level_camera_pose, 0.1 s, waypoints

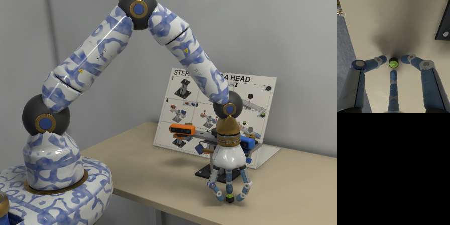R 127 575 1045, -1 100 0, 91 0 42, 38, tips 0 -27 147, 24 13 146, -23 13 147. Base. Camera 603, -2 30 95, 100 7 0
R532644511499600500591500542038t500500500i500500500m500500500 B500500500

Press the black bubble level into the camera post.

R532644511500600500590500543038
